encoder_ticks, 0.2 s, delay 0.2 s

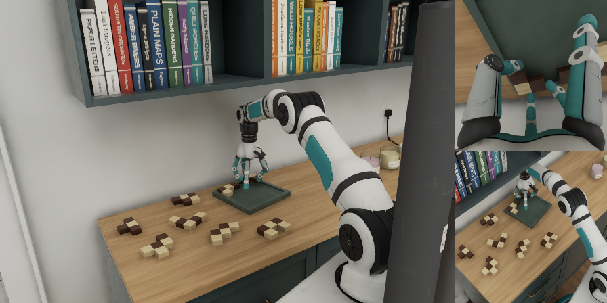R joints 25 54 53 0 73 -43, 701 -303 45, 0 -1 -100, 95 30 0, 58, tips 0 -35 146, 100 -32 140, 21 29 146, -23 31 147, -89 -29 145. Torso joints 616. Base. Camera -170 560 564, 72 -62 -32, -66 -75 -4
2335,2662,2651,2043,2877,1562,58,0,-35,146,100,-32,140,21,29,146,-23,31,147,-89,-29,145,616,0,0,2048

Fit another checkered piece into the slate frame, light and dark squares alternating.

2336,2673,2647,2043,2870,1562,43,0,-28,144,100,-32,141,17,28,146,-16,22,143,-89,-29,145,616,0,0,2048
